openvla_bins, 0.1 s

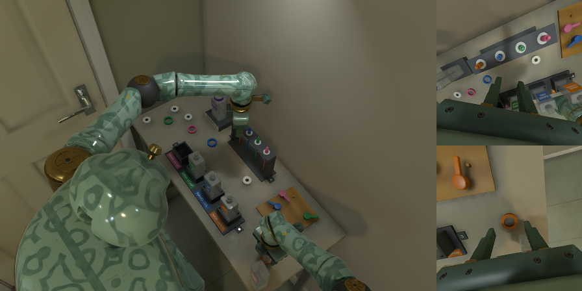R 154 338 1170, 1 56 83, 56 68 -47, 57. L 72 -55 1277, 1 58 81, -2 81 -58, 31. Base. Camera 2025, -1 -57 -82

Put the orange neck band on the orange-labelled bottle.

128 128 128 128 128 128 131 130 115 136 128 133 135 71 128 128 128
